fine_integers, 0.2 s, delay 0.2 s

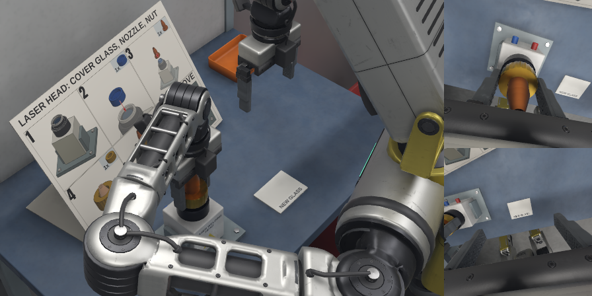R 342 -149 251, 0 0 -100, -26 -96 0, 110. L 391 47 144, 0 0 -100, -19 -98 0, 56. Base. Camera 2 673 1039, 32 -61 -73, -89 -46 0
34170,-14948,25132,31121,-4181,-60,11000,39057,4701,14405,31264,-3032,-22,5571,0,0,0

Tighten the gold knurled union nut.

34157,-14955,25114,31121,-4181,-65,11000,39060,4713,14400,26862,-16294,-24,4274,-4,-2,-1
